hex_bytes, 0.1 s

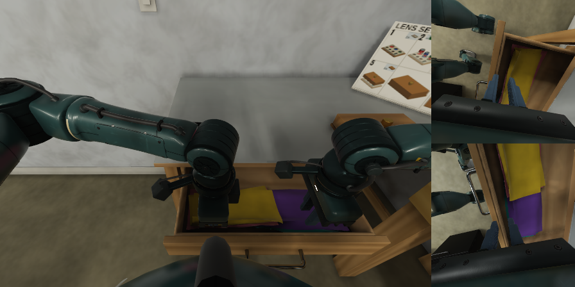R 200 385 193, 1 100 4, 0 -4 100, 22. L -4 386 192, -1 100 5, 0 -5 100, 21. Base. Head 0 43. Camera 1285, 0 68 73, 100 0 0

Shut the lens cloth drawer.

800800800800800800CC9800800800800800800CE36E573E800800800
